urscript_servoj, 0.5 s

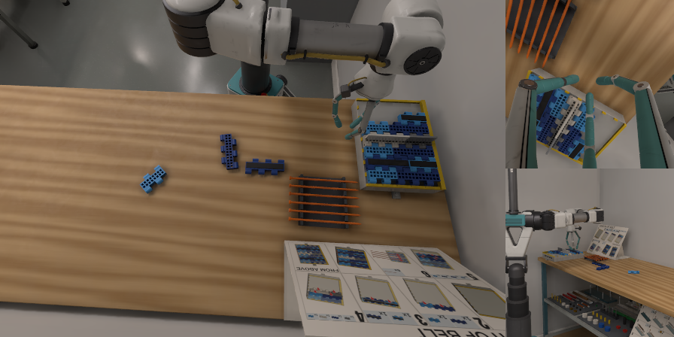R joints 99 65 -95 91 -95 90 87, 551 -387 108, 6 -11 -99, -49 86 -13, 32, tips 0 -28 199, 17 10 200, -17 9 199. Torso joints 347. Base. Camera 511 -807 682, -19 28 -94, 84 54 0
servoj([1.7221, 1.1275, -1.6591, 1.5873, -1.6599, 1.5753, 1.5128])
rq_move(208)
set_thumb([0.000, -0.028, 0.199])
set_index([0.017, 0.010, 0.200])
set_middle([-0.017, 0.009, 0.199])
set_torso([0.347])
set_base([0.000, 0.000, 0.0000])

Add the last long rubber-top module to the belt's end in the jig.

servoj([1.7073, 1.4351, -1.6235, 1.6445, -1.6176, 1.5962, 1.2538])
set_thumb([0.000, -0.029, 0.199])
set_base([0.000, 0.000, -0.0001])
